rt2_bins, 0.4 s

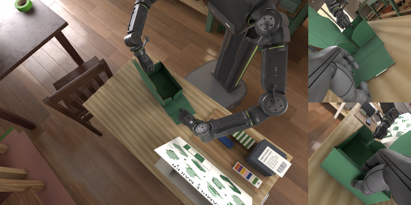R 487 -91 41, 0 11 -99, -7 99 11, 0, tips 14 30 104, 14 46 103, 5 38 50, -8 36 47, -18 35 43. L 482 238 4, 4 -29 -95, -12 95 -30, 18, tips 14 -18 90, 14 -61 92, 5 -37 62, -8 -34 56, -18 -33 50. Base. Camera 703 516 1071, -11 -38 -92, -85 52 -11

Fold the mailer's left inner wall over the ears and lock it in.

0 128 128 128 128 128 128 254 128 128 128 128 128 128 128 128 128 128 128 128 128 128 128 128 124 129 124 127 128 199 128 128 128 128 128 128 128 128 128 128 128 128 128 128 128 128 128 128
